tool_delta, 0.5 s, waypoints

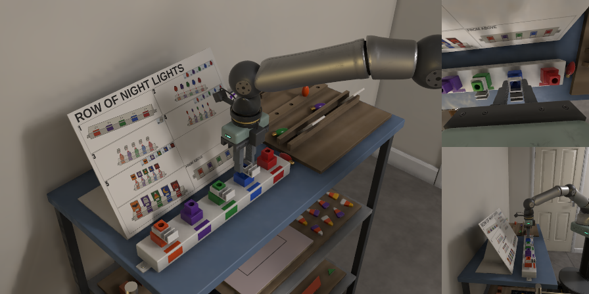R 52 752 926, 0 100 0, 69 0 72, 28. Base. Camera 1703, 0 61 80, 100 0 0

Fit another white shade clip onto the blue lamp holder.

R500500513500500500494
